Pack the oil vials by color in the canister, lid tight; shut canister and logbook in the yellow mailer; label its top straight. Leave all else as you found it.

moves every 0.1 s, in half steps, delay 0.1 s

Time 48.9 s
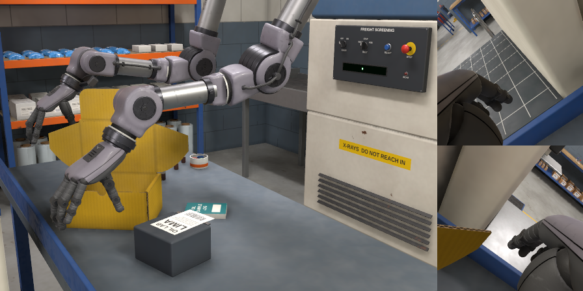C515 R390583588500600500415500447096t515488623i526605624m505606625r484606622l460602603e485540631 L440593476500600500585500553096t515512623i526395624m505394625r484394622l460398603e526533534

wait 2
Rr501490501l500498501
Rr504458494l505476507
Rr505437467l511447495
Rr503450447l512440467
Rr501479458l507463454
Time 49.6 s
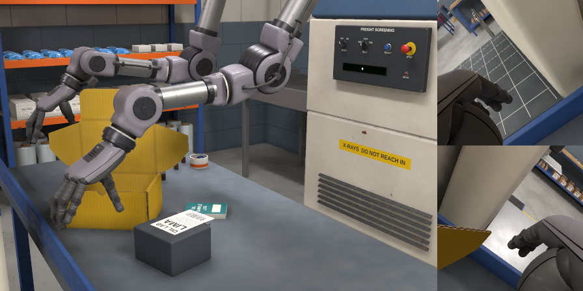C515 R390583588500600500415500447096t515488623i526605624m505606625r488561613l466574609e485540631 L440593476500600500585500553096t515512623i526395624m505394625r484394622l460398603e526533534

Rr500497480l501490466
Rr500499493l499502485
Rr500500495l500501494
R500494500 L500494500
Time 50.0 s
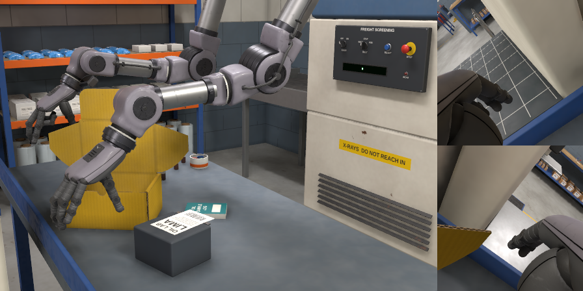C515 R390583588500600500415500447096t515488623i526605624m505606625r489540570l473538563e485540631 L440593476500600500585500553096t515512623i526395624m505394625r484394622l460398603e526533534

R500480500e500482500 L500480500e500482500
R500464500e500464500 L500464500e500464500
R497456499e500454500 L500456500e500454500
R500460500e500456500 L500460500e500456500
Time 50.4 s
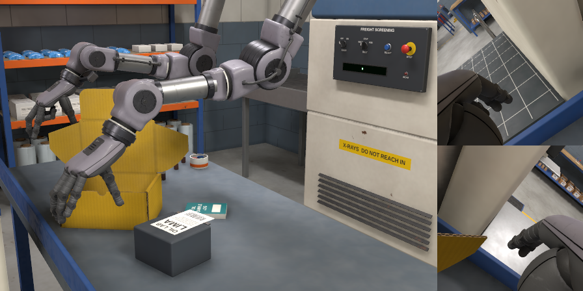C515 R390579588500600500415500447096t515488623i526605624m505606625r489540566l473538560e485536631 L440589476500600500585500553096t515512623i526395624m505394625r484394622l460398603e527529534

R500470500e500464500 L500472500e499464498
L500488500
hold
hold
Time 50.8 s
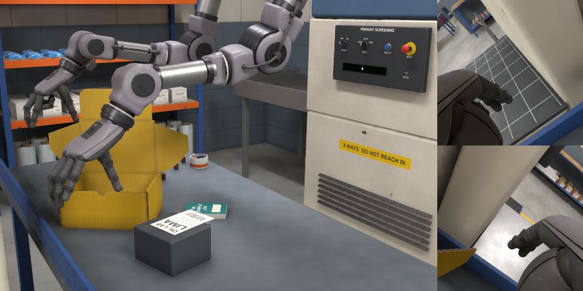C515 R390573588500600500415500447096t515488623i526605624m505606625r489540566l473538560e485529631 L440583476500600500585500553096t515512623i526395624m505394625r484394622l460398603e526522534

hold
hold
B499500498
B493501487
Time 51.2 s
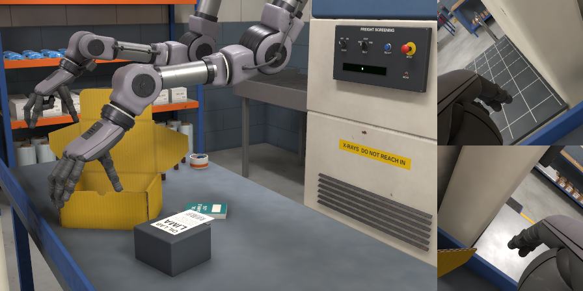C515 R390573588500600500415500447096t515488623i526605624m505606625r489540566l473538560e485529631 L440583476500600500585500553096t515512623i526395624m505394625r484394622l460398603e526522534

R501500502 B482502470
B472503454
B468504447
B470504448
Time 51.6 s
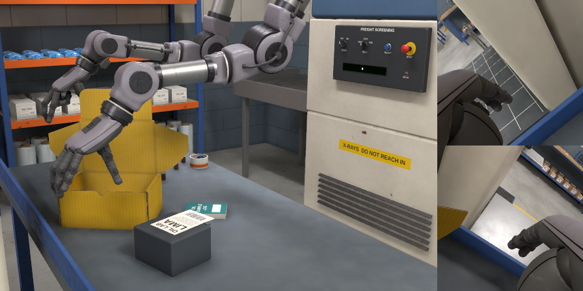C515 R399573607500600500410500456096t515488623i526605624m505606625r489540566l473538560e494529639 L437583491500600500590500544096t515512623i526395624m505394625r484394622l460398603e528522538

B477503460
B488502479
hold
hold
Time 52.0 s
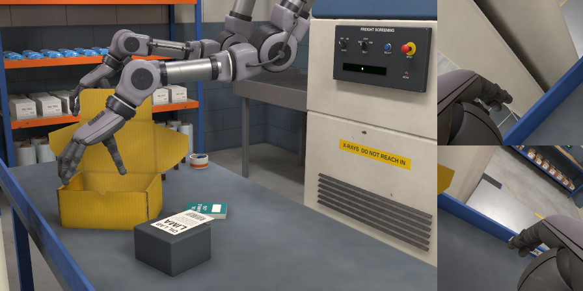C515 R409573625500600500406500465096t515488623i526605624m505606625r489540566l473538560e510529649 L436583506500600500594500535096t515512623i526395624m505394625r484394622l460398603e531522545

hold
L501500502
hold
hold
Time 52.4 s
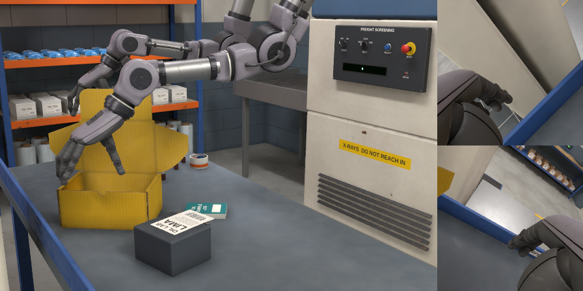C515 R408573624500600500406500465096t515488623i526605624m505606625r489540566l473538560e509529648 L435583505500600500594500535096t515512623i526395624m505394625r484394622l460398603e531522545

hold
R521510515500496500500t500502501i500498501m500498500
R544522531500490500500t500505501i499495501m500494500
R561532547500488500500t500508501i499491501m500491500
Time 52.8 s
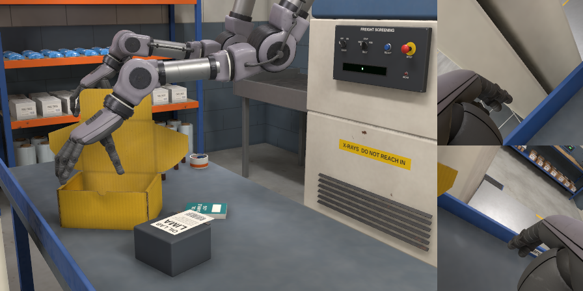C515 R411574626500600500407500463096t515489623i526604625m505605625r489540566l473538560e511529650 L435582505500600500594500535096t515512623i526395624m505394625r484394622l460398603e531522545

R567534549500486500500t500510501i499490500m500490500
R571536552500486500500t500511500i499490500m500489500
R572536553500486500500t500511500i499491500m500489500
R571536552500486500500t500511500i499490500m500489500
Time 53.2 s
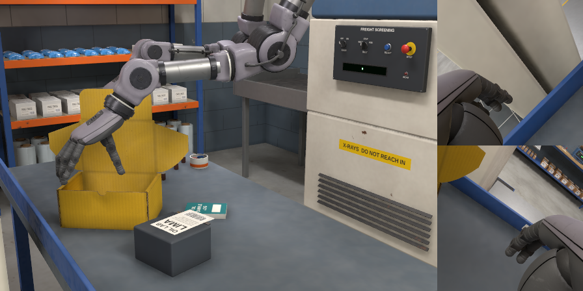C515 R426581637500600500411500454074t515502625i525591626m505592625r489540566l473538560e524530664 L435582505500600500594500535096t515512623i526395624m505394625r484394622l460398603e531522545

R571536552499484498500t500511500i499490500m500489500
R572536553499484498500t500511500i499489500m500489500
R572536553500486500500t500510500i499489500m500489500
R572536553500486500500t500509500i500495500m500495500
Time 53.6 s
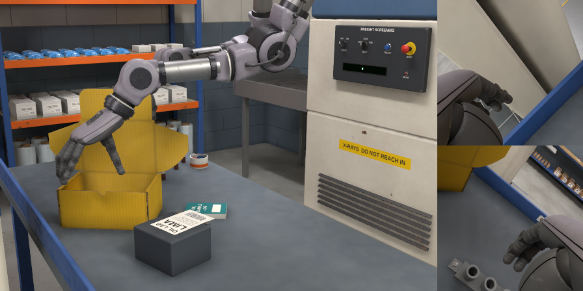C515 R441589648500600500417500444047t515515625i523578626m505578625r489540566l473538560e536525680 L435582505500600500594500535096t515512623i526395624m505394625r484394622l460398603e531522545

R571536552500484500500t500502500i500495500m500495500
R571536552500484500500t500503500
R571536552499486498500t500506499i500495499m500496499r500500499l500500499
R571536552499486498500t500501500i500499500m500499500
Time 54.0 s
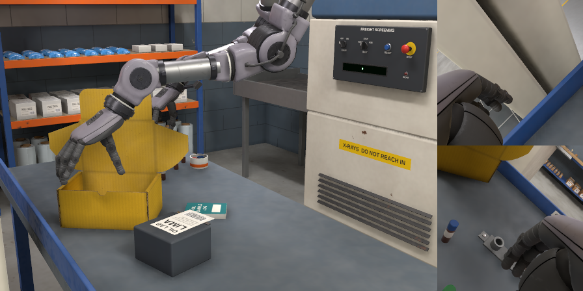C515 R457597659500600500424500435035t515521625i523571626m505571625r489540566l473538560e545517693 L435582505500600500594500535096t515512623i526395624m505394625r484394622l460398603e531522545

R568536551500486500500t499500500i500501500
R556528540500488500500t500498500
R540520529500492500500r500500501
R520510516
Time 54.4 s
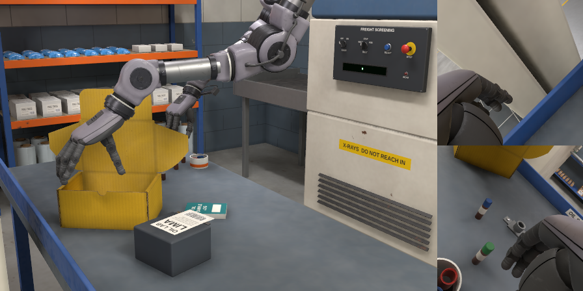C515 R471604669500600500431500428034t515522624i523571625m505571625r489540566l473538559e550509702 L435583505500600500594500535096t515512623i526395624m505394625r484394622l460398603e531522545

hold
hold
hold
hold
R497514499t500503500i500496500m500496500
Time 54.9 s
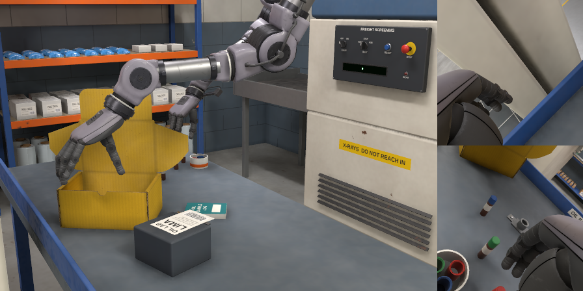C515 R472604670500600500431500427034t515522624i523572625m505571625r489540566l473538559e550507703 L435582505500600500594500535096t515512623i526395624m505394625r484394622l460398603e531522545

R496526500499498498500t500504500i499495500m500495500
R496530498t500504500i499494500m500495500
R497528499t500504500i499494500m500495500
R500522500t500503500i499494500m500495500
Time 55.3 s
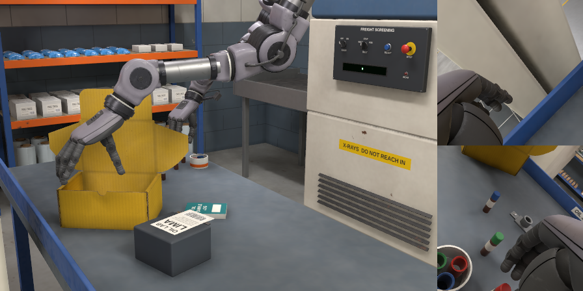C515 R471609670500600500432500427026t515525624i522567626m505566625r489540566l473538559e549510701 L435582505500600500594500535096t515512623i526395624m505394625r484394622l460398603e531522545

R500512500t500504500i499494500m500495500
R498506501t500504500i499494500m500495500
Rt500504500i499494500m500495500
Rt500504500i499494500m500495500
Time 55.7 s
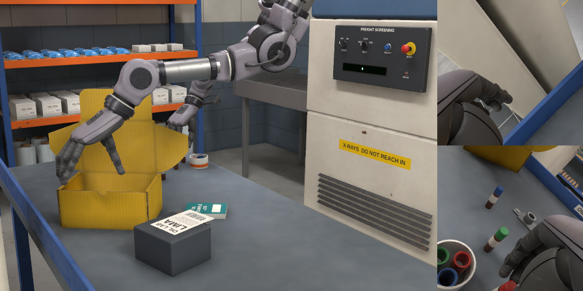C515 R471612670500600500432500427015t515530624i522559626m505560625r489540566l473538559e548512699 L435582505500600500594500535096t515512623i526395624m505394625r484394622l460398603e531522545

Rt500504500i499493499m500494499
R502496499t500503499i500498499m500498499r500500499
R502490499t500508497i500497498m500496497r500500497l500500498
R500478500t501514495i500496497m500494496
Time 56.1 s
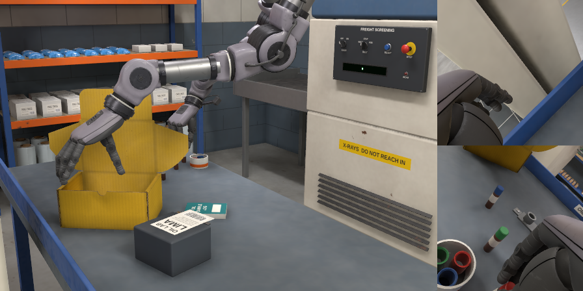C515 R471612670500600500432500427008t515532625i521552625m505557626r489540566l473538559e548512699 L435582505500600500594500535096t515512623i526395624m505394625r484394622l460398603e531522545

R498468501i500496498r500500497l500500497
R499458503i500496499m500491496r500500497
R500456500t499506499i500499500m500493497r500500497l500500498
R500472500r500500497l500500498
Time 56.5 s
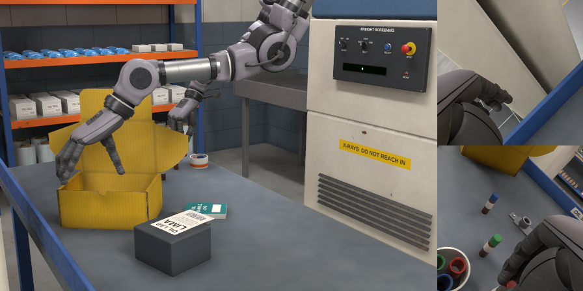C515 R471605670500600500432500427004t516535623i521551624m505558625r489540562l473538556e549508703 L435582505500600500594500535096t515512623i526395624m505394625r484394622l460398603e531522545

R499490498r500500497l500500498
Rt500508498i500499500m500492497l500501498
R500500500r500501497l500501498
R505496497500498500500
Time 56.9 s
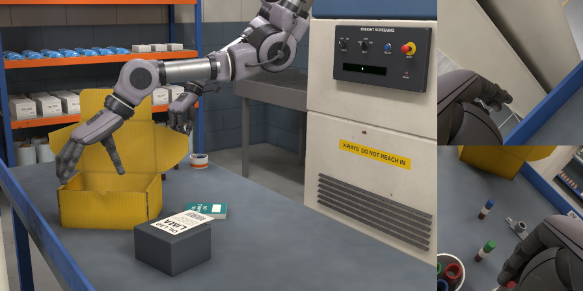C515 R471602670501600500432500427005t515534624i521550624m505558626r489540559l473538554e550506705 L435582505500600500594500535096t515512623i526395624m505394625r484394622l460398603e531522545

R523480476500488500500
R538470452500478500500r500501499l500501499
R548492441500472500500
R544522443500472500500
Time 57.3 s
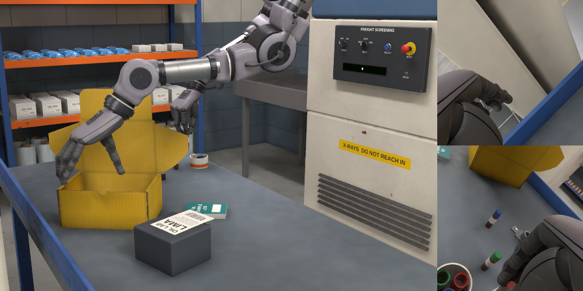C515 R476598665500600500438500421005t515534624i521550624m505558626r488541556l473539552e553504706 L435582505500600500594500535096t515512623i526395624m505394625r484394622l460398603e531522545

R528522463500482500500r500501500l500501499
R510508486
hold
hold
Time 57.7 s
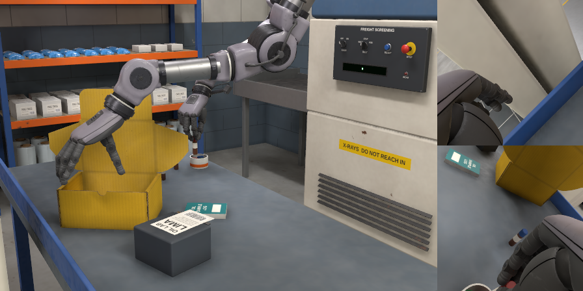C515 R482601657500600500449500414005t515534624i521550624m505558626r488543556l472540551e557509699 L435582505500600500594500535096t515512623i526395624m505394625r484394622l460398603e531522545

R496502500
R492504503
R492510503
R498514501
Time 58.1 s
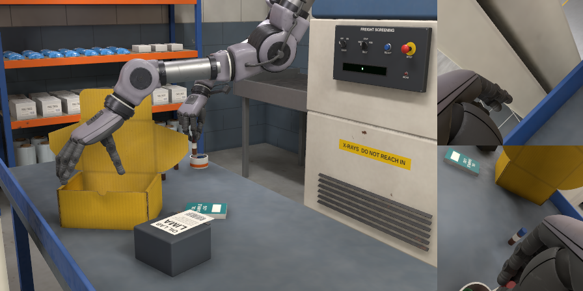C515 R481601657500600500449500414005t515534624i521550624m505558626r488543556l472540551e556509699 L435582505500600500594500535096t515512623i526395624m505394625r484394622l460398603e531522545

R500518500
R500522500
R500526500
R500528500
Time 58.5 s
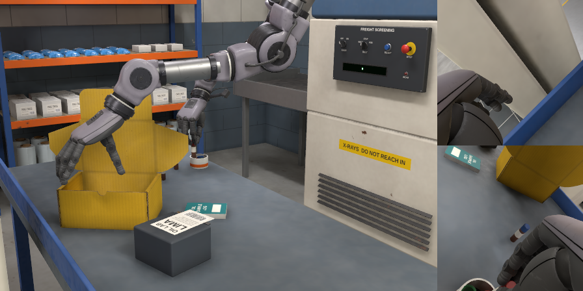C515 R481605657500600500449500414005t515534624i521550624m505558626r488543556l472540551e555511697 L435582505500600500594500535096t515512623i526395624m505394625r484394622l460398603e531522545

R500526500
R500522500
hold
R500502500
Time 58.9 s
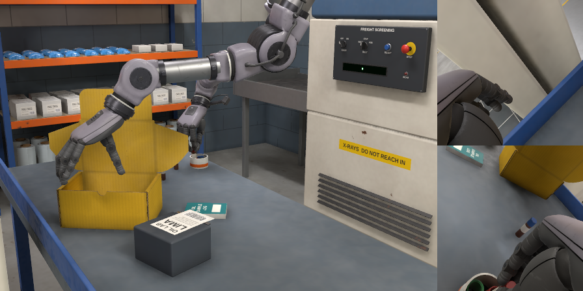C515 R481611657500600500449500414005t515534624i521550624m505558626r488543556l472540551e554514693 L435582505500600500594500535096t515512623i526395624m505394625r484394622l460398603e531522545

hold
hold
Rt500506498m500493497
R500498500t500502499i500499500m500498499
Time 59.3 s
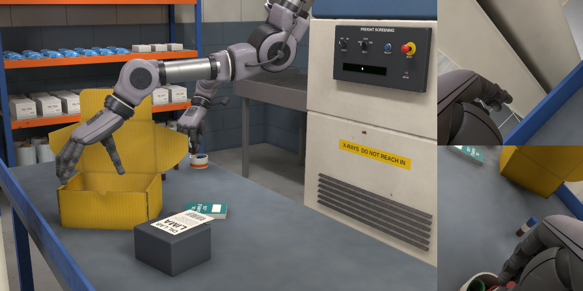C515 R481611657500600500449500414005t515534624i521550624m505558626r488543556l472540551e554514693 L435582505500600500594500535096t515512623i526395624m505394625r484394622l460398603e531522545

Rt500499500i500501500m500501500
R500498500
R500496500t500499500i500502500m500501500
R500492500i500502500m500501500
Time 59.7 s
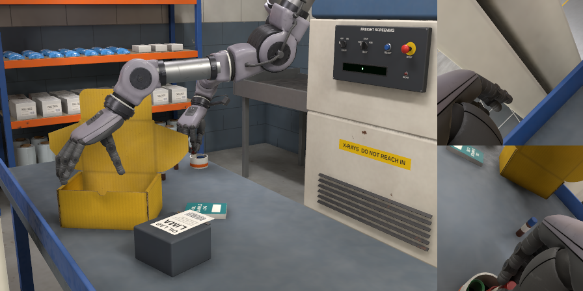C515 R481611657500600500449500414008t515532624i521551624m505559626r488543556l472540551e554514693 L435582505500600500594500535096t515512623i526395624m505394625r484394622l460398603e531522545

R499474498t500497500i500504500m500503500
R495456492500496500500t500494500i501510500m500507499r500499503l500499502
R475454464500480500500t500491500i501515501m500509499r500498506l500499504
R453464430499466498500t500491500i501515501m500509499r500498507l500499505
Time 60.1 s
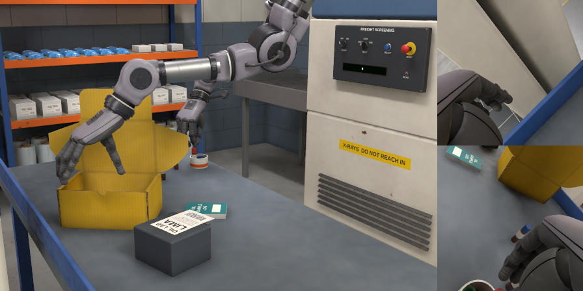C515 R480604656500600500452501412018t515528624i521558624m505564625r488542558l472540552e555512696 L436583505500600500594500535096t515512623i526395624m505394625r484394622l460398603e531522545

R439478413497460499500i501510501r500499505l500499505
R440490410500458500500t500498500r500499504l500499504
R441502412500456500500t500501500l500499503
R443510415500458500500
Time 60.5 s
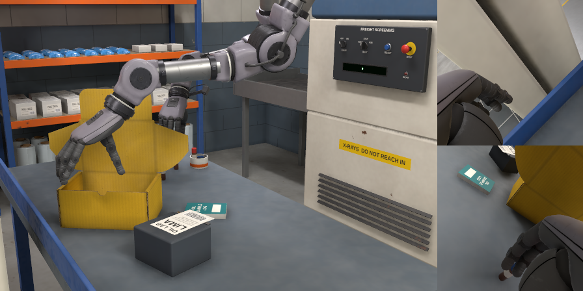C515 R467600638500600500481500402035t515521624i523571625m505572625r489540565l473538558e544522684 L435583505500600500594500535096t515512623i526395624m505394625r484394622l460398603e531522545

R455518434500468500500
R472522456500478500500l500500501
R487516480
R494506494500496500500
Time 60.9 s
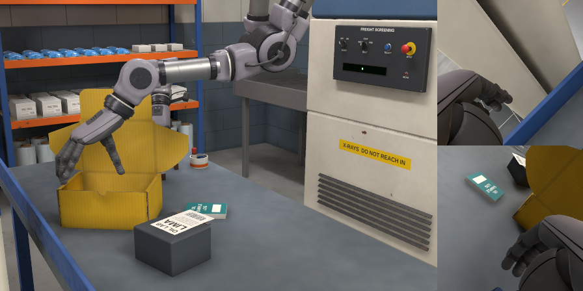C515 R459604625500600500503500400034t515522624i523571625m505572625r489540566l473538559e530530665 L435582505500600500594500535096t515512623i526395624m505394625r484394622l460398603e531522545

hold
hold
R501512502500502500500t500501500i500499500m500499500
R502524503t500504500i500495500m500496500
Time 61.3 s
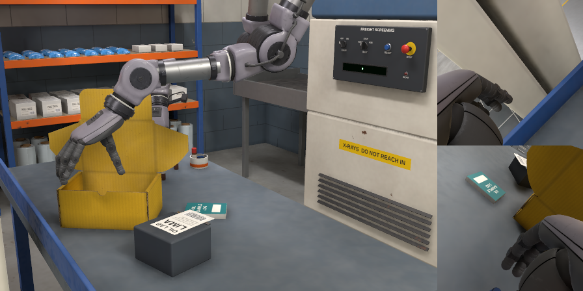C515 R459605625500600500503500400034t515523624i523571625m505572625r489540566l473538560e529530664 L435582505500600500594500535096t515512623i526395624m505394625r484394622l460398603e531522545

R503528501
R500526500t500504500i500495500m500496500
R500522500t500503500i500495500m500496500
R498514501t500503500i500495500m500496500
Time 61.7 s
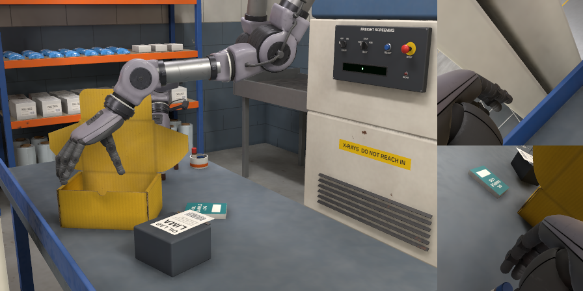C515 R459611625501600500503500400024t515527624i522565625m505567625r489540566l473538560e527530662 L435582505500600500594500535096t515512623i526395624m505394625r484394622l460398603e531522545

Rt500503500i500495500m500496500
Rt500503500i500495500m500496500
Rt500503500i500495500m500496500
Rt500503500i500495500m500496500
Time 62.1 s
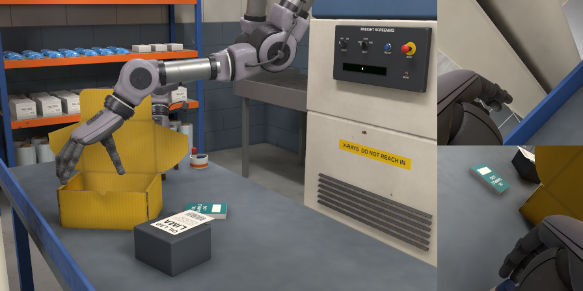C515 R459612625500600500503500400015t515530624i522559625m505562625r489540566l473538560e527531662 L435582505500600500594500535096t515512623i526395624m505394625r484394622l460398603e531522545

R500496500t500504500i499495500m500496500
R500490500i499495500m500496500
R500480500t499500500m500499500
R500468500t500505499i500498499m500498499l500500499
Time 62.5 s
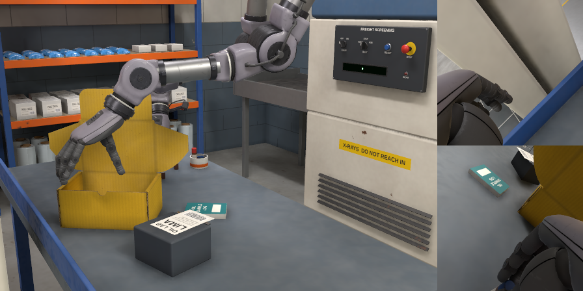C515 R459610625500600500503500400009t515532625i521554626m505558626r489540566l473538560e527530662 L435582505500600500594500535096t515512623i526395624m505394625r484394622l460398603e531522545

R500458500t501510497i500497498m500497498r500501498l500500497
R501456502t502514496i500496498m500495498r500500497
R502470499i500495498m500495497r500500497l500500498
Ri499494498m500493497r500500497l500500498
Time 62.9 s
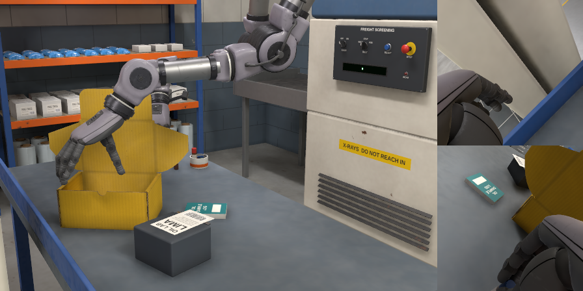C515 R459602625500600500503500400006t515535624i521553625m505559625r489540563l473538557e530530665 L435582505500600500594500535096t515512623i526395624m505394625r484394622l460398603e531522545

Rm500492497r500500497l500500498
Rt501512496r500500497l500500498
R504498500t501513496m500492497r500501497l500500498
R529494493500498500500i500494498r500501497l500501498
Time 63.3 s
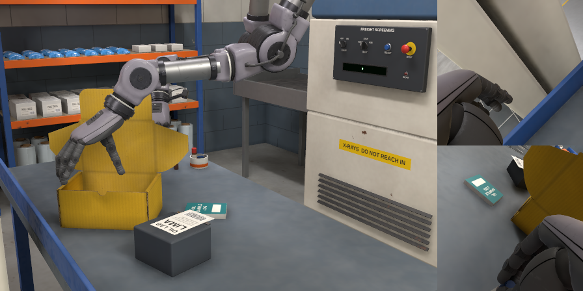C515 R459601625500600500503500400006t515535624i521552625m505558625r489540560l473538555e530530665 L435582505500600500594500535096t515512623i526395624m505394625r484394622l460398603e531522545

R561488492501494502500l500501498
R588490508503486501500r500501498l500501498
R598492530503478501500
R593494557503472501500
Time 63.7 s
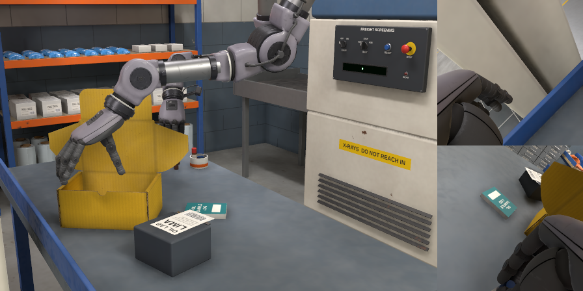C515 R473599625500600501510501401005t515535624i521552625m505558625r488542557l473539552e540529666 L435582505500600500594500535096t515512623i526395624m505394625r484394622l460398603e531522545

R582496573502470499500r500501499l500501499
R563498588499468498500
R546500601499466498500
R518506610499468498500
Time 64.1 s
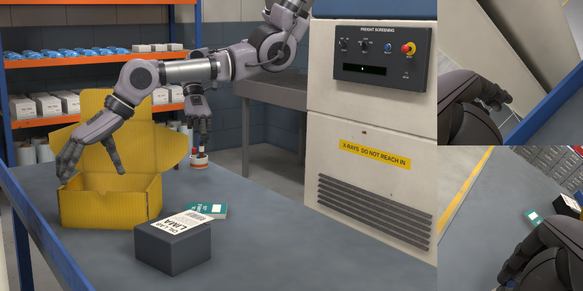C515 R490598642499600501533502406005t515535624i521552625m505558625r488543555l472540551e550522682 L436582505500600500594500535096t515512623i526395624m505394625r484394622l460398603e531522545

R492510602498474497500
R474510578498484497500
R467510549499492498500
R480508525
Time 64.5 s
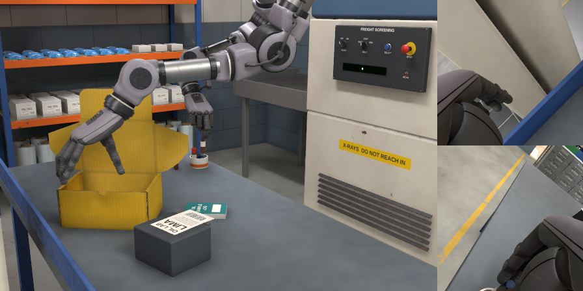C515 R488600661500600500548500412005t515535624i521552625m505558625r488543555l472540551e542513699 L435582505500600500594500535096t515512623i526395624m505394625r484394622l460398603e531522545

hold
hold
hold
Rm500491496
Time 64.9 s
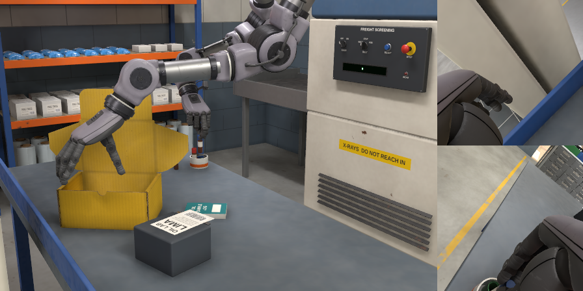C515 R486601663500600500548500413005t515535624i521552625m505558625r488543555l472540551e538513700 L435582505500600500594500535096t515512623i526395624m505394625r484394622l460398603e531522545

R500500500
R499504503497500499500
R499514506492500498500
R499520506492500498500
R499522503
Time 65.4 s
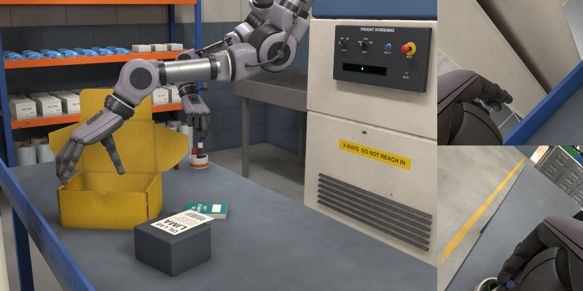C515 R486602664501600497548497413005t515535624i521552625m505558625r488543555l472540551e538513700 L435582505500600500594500535096t515512623i526395624m505394625r484394622l460398603e531522545

R500524500
R500526500
R500526500
R502524499
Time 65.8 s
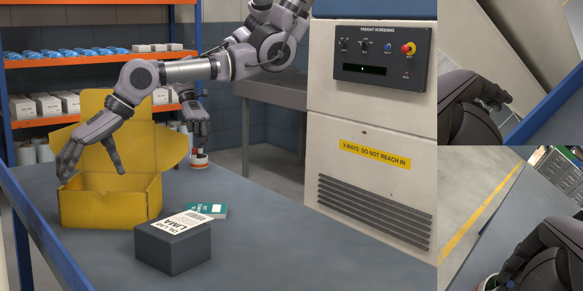C515 R486607664502600495548495413005t515535624i521552625m505558625r488543555l472540551e536516696 L435582505500600500594500535096t515512623i526395624m505394625r484394622l460398603e531522545

R499516498
hold
R501502502
hold
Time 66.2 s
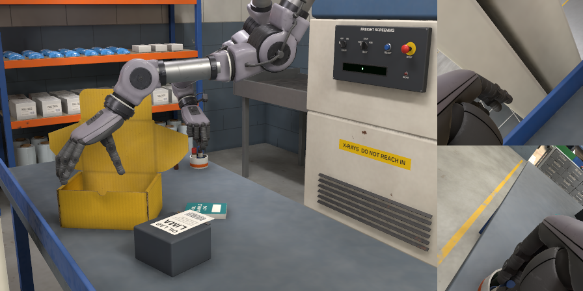C515 R486611664501600495548495413005t515535624i521552625m505558625r488543555l472540551e535518693 L435582505500600500594500535096t515512623i526395624m505394625r484394622l460398603e531522545

hold
R500500500t501507498i500498499m500495498
Rt500501500i500501500m500499500
Rt500499500m500501500
R500498500
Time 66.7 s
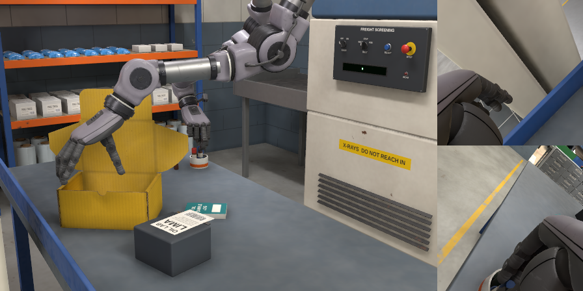C515 R486611664501600496548495413007t515534624i521553625m505559626r488543555l472540551e536518693 L435582505500600500594500535096t515512623i526395624m505394625r484394622l460398603e531522545

Rt500499500i500501500m500501500
R500494500t500499500m500501500
R500476500t500495500i501506500m500505500r500500501
R494458499500502500500t500492500i501512500m500508499r500498505l500499504
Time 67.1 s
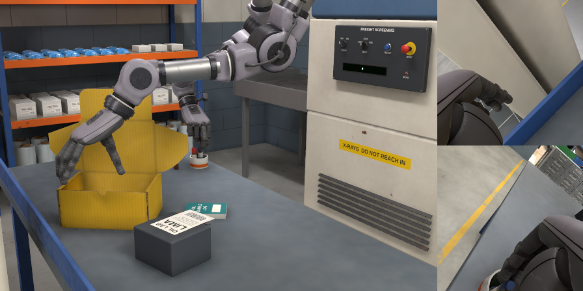C515 R486610664502600496548495413010t515532624i521554625m505561626r488543555l472540551e536517694 L435582505500600500594500535096t515512623i526395624m505394625r484394622l460398603e531522545

R469454484501510502500t500490500i501516500m500510500r500497506
R441462464504518502500m500507500r500498507l500499505
R424480451506522501500t500497500r500499505l500499504
R424500449504522500500r500500504l500499504
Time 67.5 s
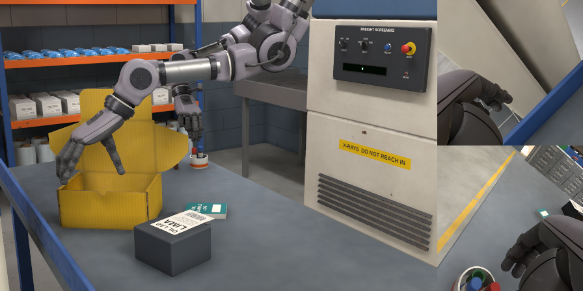C515 R478601659500600498540498408033t515522624i523570625m505571625r489540563l473539556e535515697 L435582505500600500594500535096t515512623i526395624m505394625r484394622l460398603e531522545

R441516460503518501500
R465524475501512502500
R485516491r500500501
R493506497
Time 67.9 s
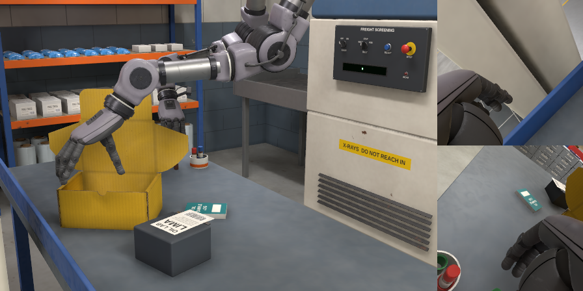C515 R467604652500600499529499404034t515522624i523571625m505571625r489540566l473538559e528522687 L435582505500600500594500535096t515512623i526395624m505394625r484394622l460398603e531522545

hold
hold
R503512501502500499500t500502500i500499500m500498500
R503524501502502499500t500505500i500496500m500495500
